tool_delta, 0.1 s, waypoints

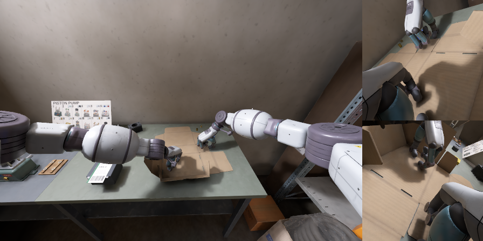R 165 626 606, 5 100 1, -99 5 -11, 8, tips 24 25 133, 30 52 80, 9 54 93. L -38 624 476, 0 100 0, -50 0 -87, 14, tips 24 -34 131, 26 -81 132, 9 -54 91. Base. Head 0 33. Camera 623, 0 54 84, 100 0 0

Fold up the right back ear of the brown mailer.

R499508498499500500499t499501501i500500500m500500500 L499501507499500500504t500503502i499496503m500500500 B500499500 E496500
